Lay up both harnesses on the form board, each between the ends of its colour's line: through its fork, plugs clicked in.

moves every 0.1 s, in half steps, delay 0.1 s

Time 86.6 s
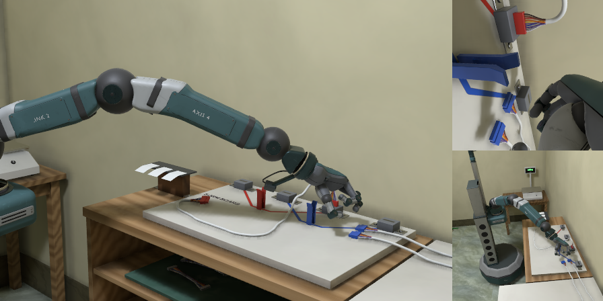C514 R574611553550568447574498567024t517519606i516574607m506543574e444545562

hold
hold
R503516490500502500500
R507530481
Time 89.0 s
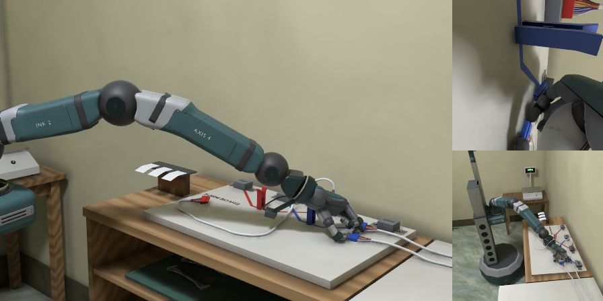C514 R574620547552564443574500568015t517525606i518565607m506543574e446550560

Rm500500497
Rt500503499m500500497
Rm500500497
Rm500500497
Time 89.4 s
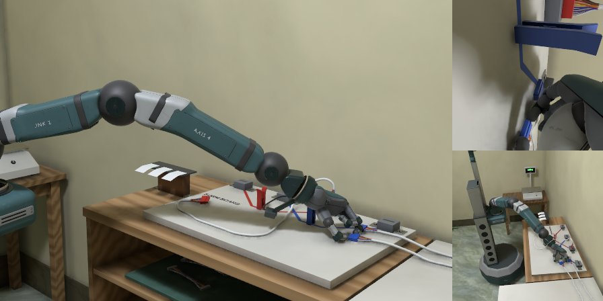C514 R574620547552564443574500568014t517526606i518566608m506544569e446550560

R500500500502500501500t500504498i501493497m500500497
R496490500505504503500t501508497i502489495
R487480500511506505500t501510496i502487494m500501498
R469474500522514509500t500506497i501491496m500501498
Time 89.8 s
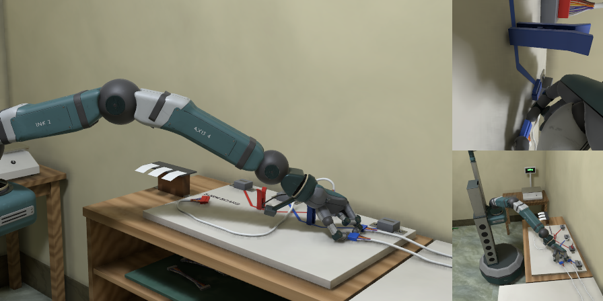C514 R574620547551566444574500567014t517526607i518566608m506544566e445549560

R453476502533524514500t499505498i501493497m500501498
R444480502539528516500m500501498
R443482503540532517500t499506497i501492497
R439488511543536521500t499507496i501491496
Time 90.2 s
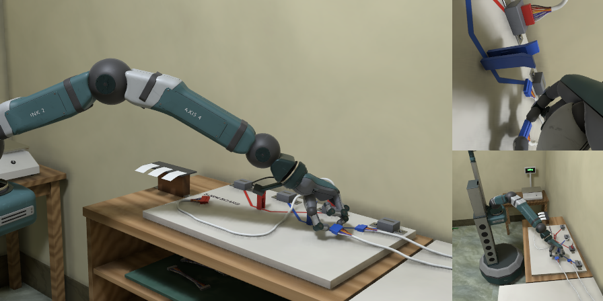C514 R562615548534583455586493551014t518526607i518566608m506545563e441538559

R436492518546542524500t500509496i502489495
R432494521548546525500t499510495i502488494
R431498522546548524500t500512494i503487493
R431500524543552525500t499510495i502488494
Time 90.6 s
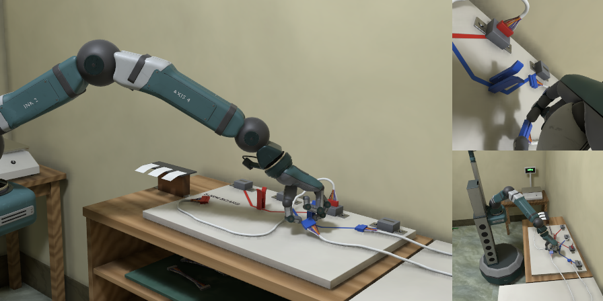C514 R547614553508598480598496519014t518526607i517566608m506545563e435529559

R431500524541554526500t500508496i502490495
R431500524539554525500t500509496
R430500526534556526500t500511495i502489494
R428500525532558526500t500509495i502490495
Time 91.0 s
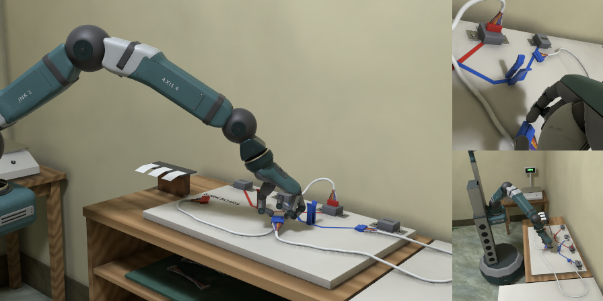C514 R531614560489599511597513480013t518527607i518564607m506545563e430521560

R428500525529558527500t500511495i502488495
R428502525526560528500t500509495i502489495
R428502525523560527500t501508498i500493499
R426502524518560527500t500497504i499501505m500498512
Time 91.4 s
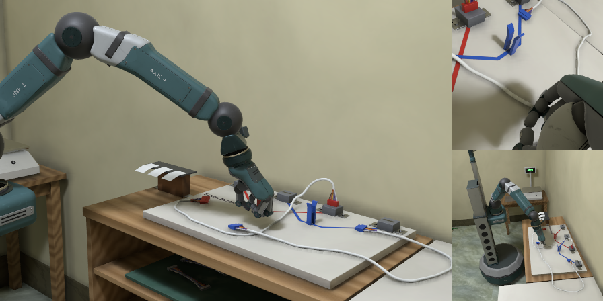C514 R515614566481590538576538447000t518537602i520553603m506545563e424515562

R439500521514548522500t500497504i499501505
R471500510506524512500t500498503i500499503
Rt500502501i500497501
Rt500504500
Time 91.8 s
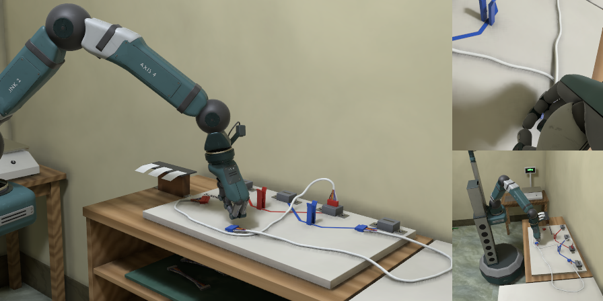C514 R505614570483585550553551432000t518535606i519553608m506543574e419511563

R500498500497492496500t500494500i499512500
R500492496493466488500t499484500i497523500
R499486493486444478500t499483501
R499484493479434474500t499488501
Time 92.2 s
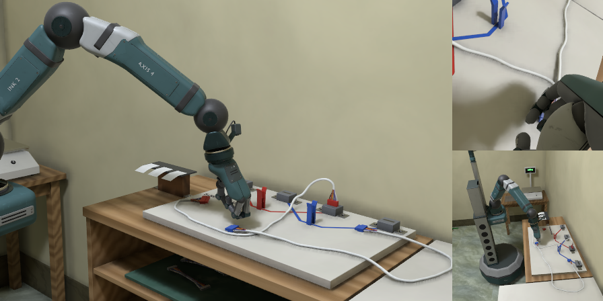C514 R505613569481588544567545440013t517527606i517568608m506543574e418510563

R499484493477434473500t499495500
R499486493473436474500
R498488495470436474500
R498490495466436474500
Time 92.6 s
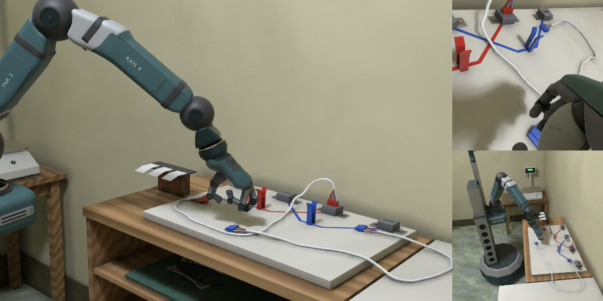C514 R505611566484597517595520475024t516520607i516574608m506543575e413506563

R497496492464438474500
R497500492462442473500
R497502492458444471500
R497506492456446472500
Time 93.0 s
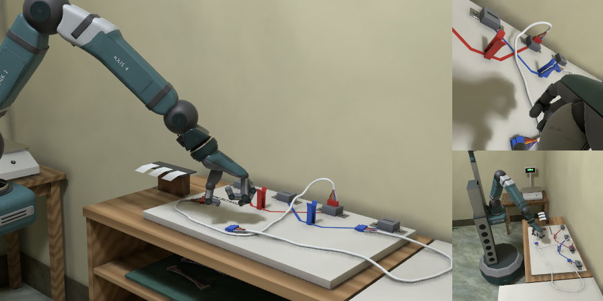C514 R505610564499599490599502512024t516520607i516574608m506543575e408502563

R496508489451448472500
R497510488450450471500
R497512488448454470500
R497514488445458471500
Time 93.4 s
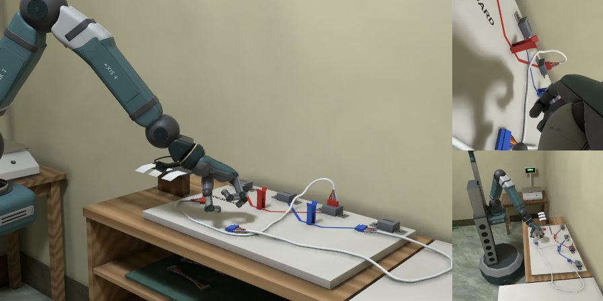C514 R506611560534585459584493554024t516520607i516574608m506543575e406501564

R498512490450464474500
R498508495469480485500
hold
hold
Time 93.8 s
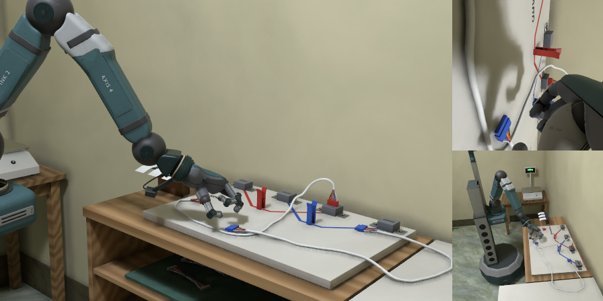C514 R506612558555564446570500571024t516520607i516574608m506543575e409503564

R511518492500502500500
R519538485500504500500
R519540489
R511528501
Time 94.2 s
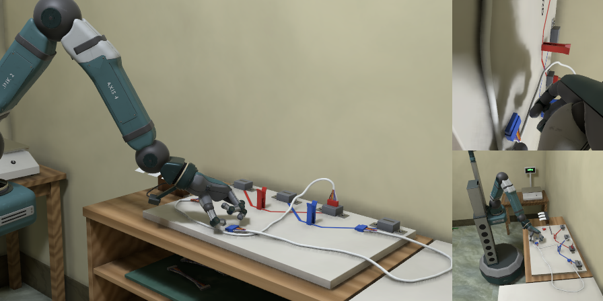C514 R509618556554564445571500570024t516520607i516574608m506543575e413506564

R507516508500498500500
R510510512
hold
Ri501495500
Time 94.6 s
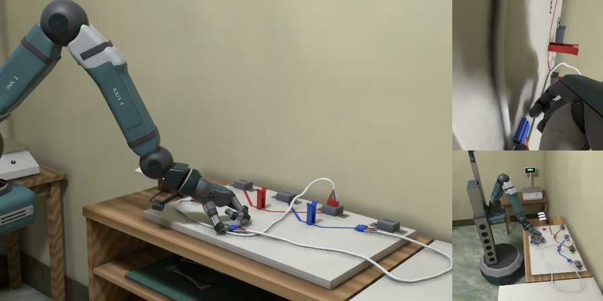C514 R511620557554564446570501571025t514519606i516574608m506543575e417508564

R503506504t503500500
Ri501495500
Ri501495500
Ri500495500
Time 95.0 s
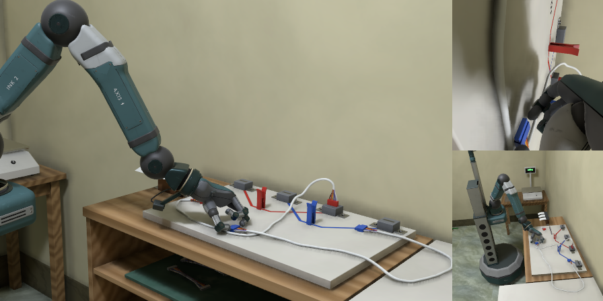C514 R511620557554564446570501571022t513519606i517569608m506543575e417509564

Ri500495500
Ri500495500
Ri501495500
Ri501495500
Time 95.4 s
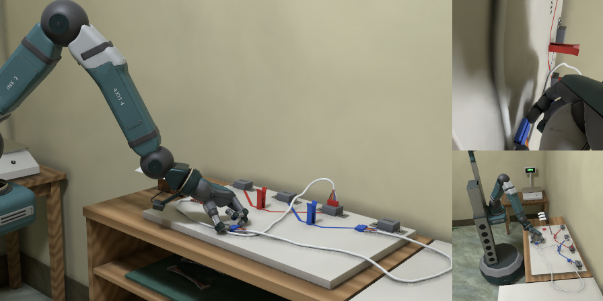C514 R511620557554564446570501571019t513519606i518563608m506543574e417509564

Ri501495500
Ri500495500
Ri500499499
Rt503504499i500497498m500500499
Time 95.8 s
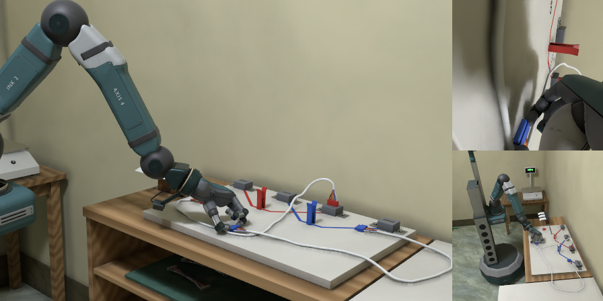C514 R511620557554564446570501571017t514519606i518558609m506543574e417509564

Rt503506499i501495497m500500497
hold
Rm500500497
Rt503505499m500500497
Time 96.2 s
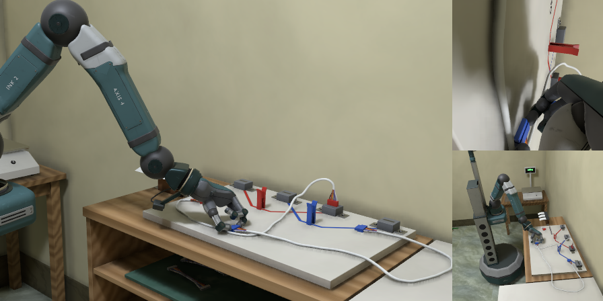C514 R511620557554564446570501571015t513521607i518560609m506543572e417509564

Ri501493497m500500497
hold
Rm500500498
Rt503502498i501497497m500500499
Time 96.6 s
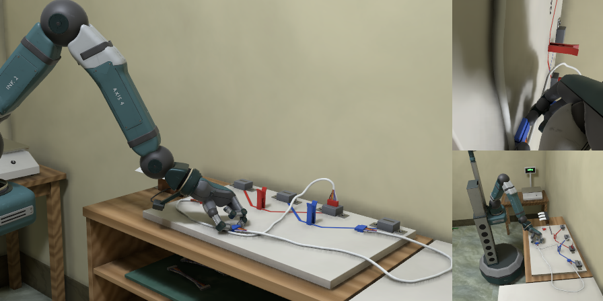C514 R511620557554564446570501571015t513522608i518561610m506544569e417509564

Rt502497499i499508498m500500503
Rt502494500i498516498m500500506
Rt502493501i498517499m500500506
Rt503494501
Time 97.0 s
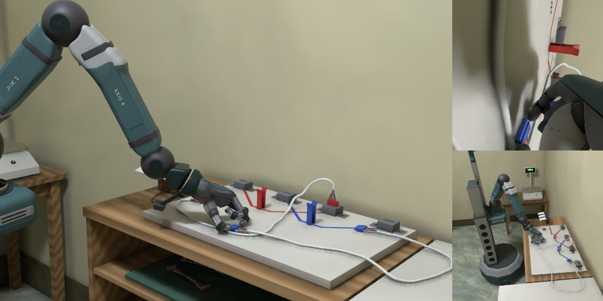C514 R511620558554564446570501571020t513520606i517568608m506543571e417509564

Rt504494501i500504500
Rt505495500
Rt506495500
R496504500
R493504501t505500500i500495500
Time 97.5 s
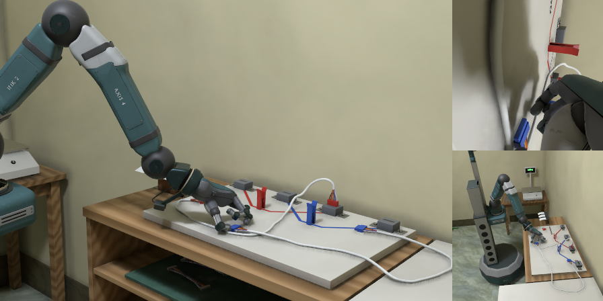C514 R512620558554564446570501571030t513516607i516579608m506543574e417509564

Rt503503500
Rt503504499i501495500
Rt503504500i501495500
Rt504505500i501495500
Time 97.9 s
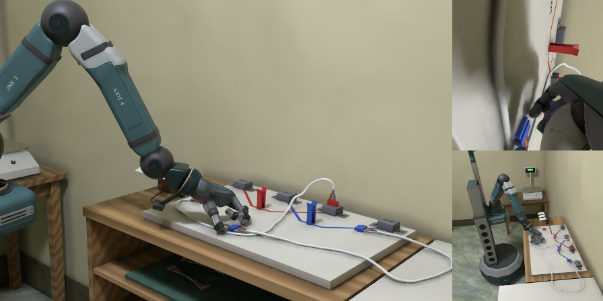C514 R511620557554564446570501571026t513518607i517573608m506543574e417509564

Rt503500500i500495500
Ri500495500
Ri500495500
Ri501495500
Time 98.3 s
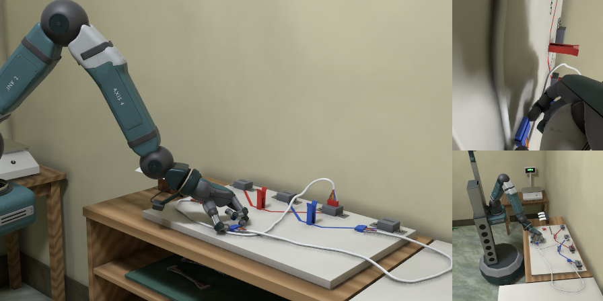C514 R511620557554564446570501571022t513518607i517567608m506543574e417509564

Ri501495500
Ri501495500
Ri500495500
Ri500495500
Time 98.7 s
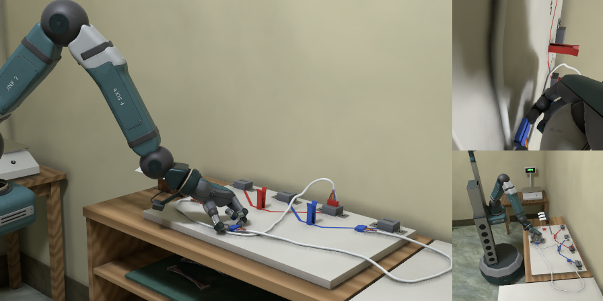C514 R511620558554564446570501571019t513518607i518561608m506543574e417509564

Ri500495500
Ri500497500
Rt503504499i500498498m500500499
Rt503506499i501496497m500500497
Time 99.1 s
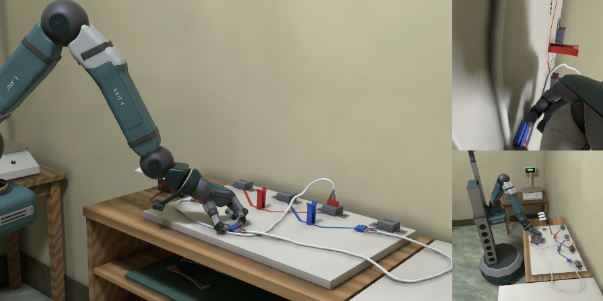C514 R511620558554564446570501571018t513518607i518557609m506543574e417509564

hold
Rt503505499i501494497m500500497
Rm500500497
Rm500500497
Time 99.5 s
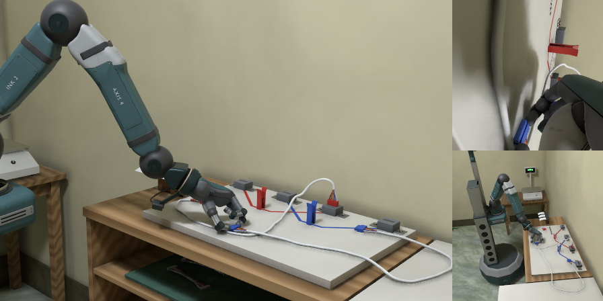C514 R510620558554564446570501571016t514521607i518559609m506544571e417508564

Rt503504498i501492497m500500497
hold
Rt503504498m500500498
Ri501496497m500500499
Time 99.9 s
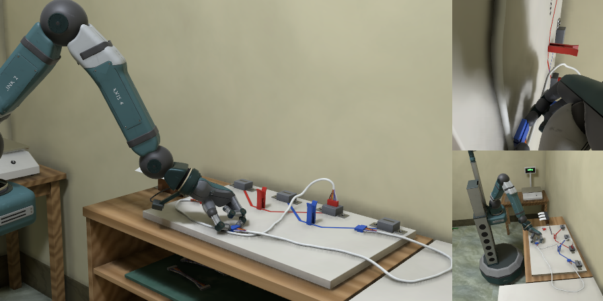C514 R510620557554564446570501571015t514521607i518559610m507544567e417508564

Rt503502499i500505498m500500504
Rt503501499i499511498m500500506
Rt503500499i499511498m500500506
Ri499508499m500500504
Rt504499500
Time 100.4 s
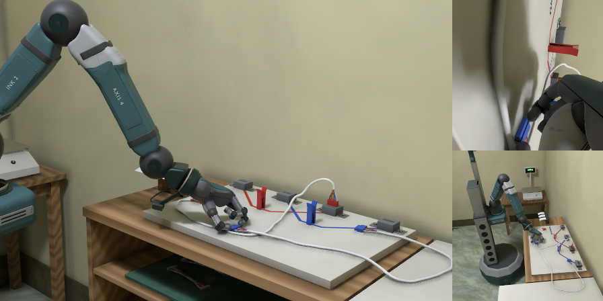C514 R511620557554564446570501571019t514522606i517569608m507543572e417508564

Rt505500500i500501500
R499502502
R500488500t506500500
R501474498
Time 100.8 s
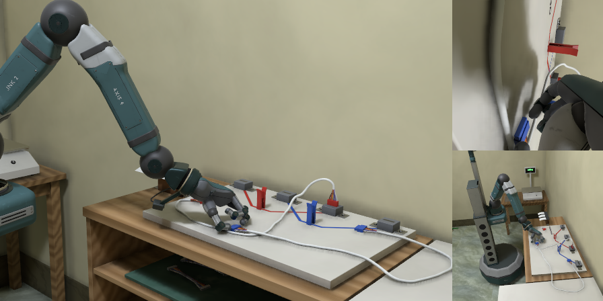C514 R511620558554564446570501571021t515522606i517572607m507543574e417508564

R515468487501502498500t502500500
R532474475501506498500t499504500i500496500
R547482467500506500500t498502500i500498500m500500499
R552486465500506500500t498503500i500497500m499500500
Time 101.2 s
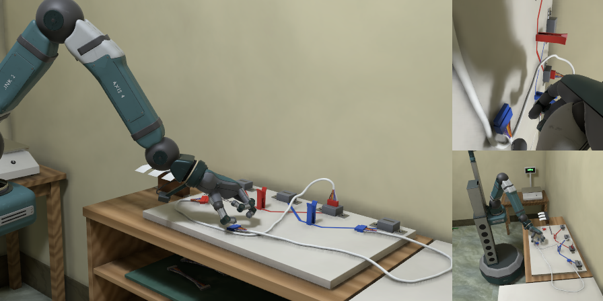C514 R515614554553564445572500569018t519523606i517570607m507543574e415507563

R554486462500506500500t499500500i500499500
R551486463500506500500t499501500i500499500
R534490476500504500500i500498500
Rt500501500i500499500m501500500
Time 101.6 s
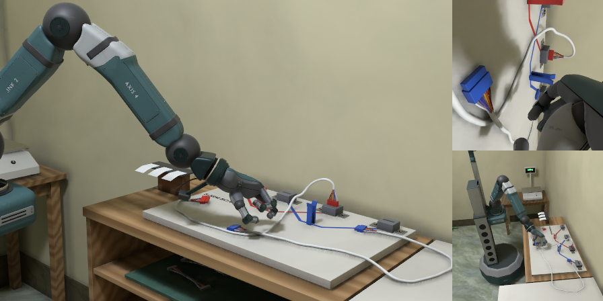C514 R526611546550564442575500566016t517525606i517569607m506543574e419510560

Rt500501500i500498500
R498500499i500500501
R501502498
R509518491500502500500i500501500
R515536483
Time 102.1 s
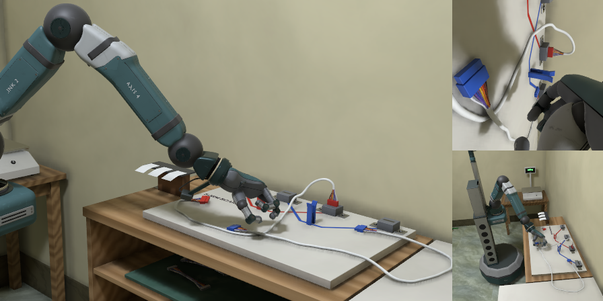C514 R527611546550564442575500566015t517526606i517568608m507543574e419511560

R514542485500502500500
R508536493t501504500i501495500
R504522497t501505500
Ri500495500
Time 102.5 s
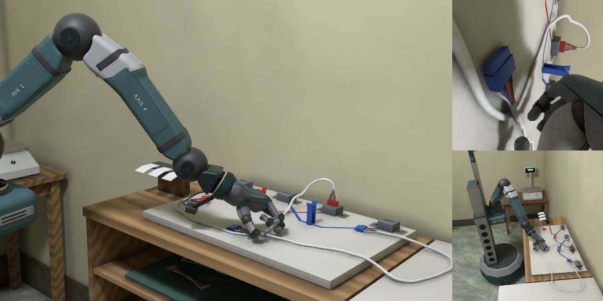C514 R529619543549564441576500565014t517527606i517567608m507543574e425516559

Ri500495500
Ri500495500
Rt500502500i501495500
Rt500503500i501495500
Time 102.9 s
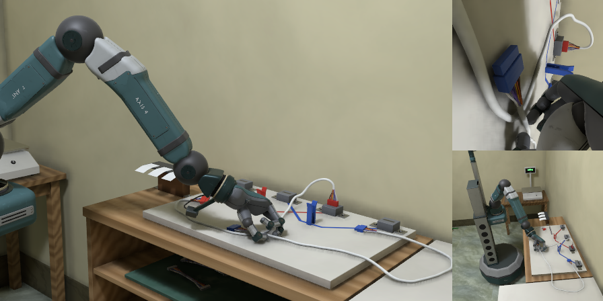C514 R530620543549564441576500565006t518531606i518560608m507543574e426517558

Rt500504500i501495500
Ri501495500
Rt500503500i500495500
Rt500503500i500495499
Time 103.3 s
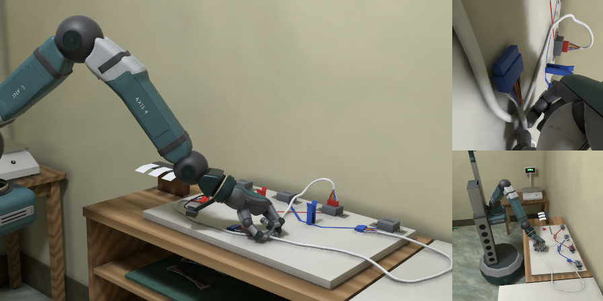C514 R530620543549564441576500565000t518535607i519555608m507543574e425517558

Rt500504499i501494498
Rt500505499
Rt500502498i501497498
Rt500505497i501494496m500500498
Rt500504497m500500497
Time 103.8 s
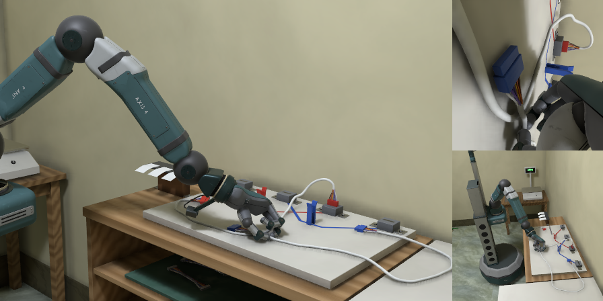C514 R530620543549564441576500565000t518535607i520553609m507543574e425516558

Ri500495497m500500497
Rm500500497
Rm500500497
Rm500500497
Rm500500497
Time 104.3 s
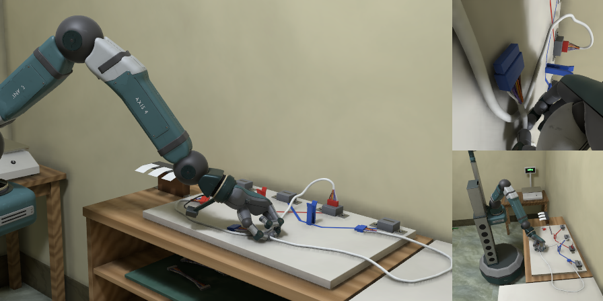C514 R530620543549564441576500565000t518536607i519552608m507543569e425517558

R500498500t500505498i501495497
R497484501504502500500t500506497i501494496m500500497
R494468504508506502500
R488452507519512507500t500507497i501493496m500501498
R481446511531520513500m500501498
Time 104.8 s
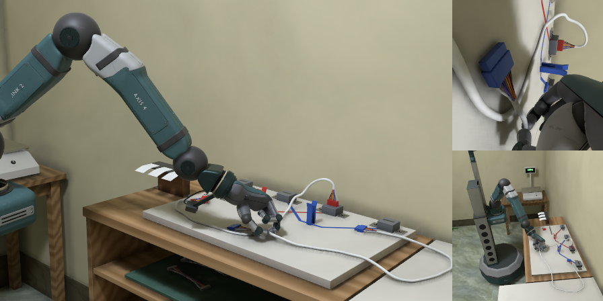C514 R529616543548566442578499563000t518536606i519552608m507543565e423514559

R479448512539526516500
R480456513542530518500
R483470512546536520500m500501499
R485482513547542523500
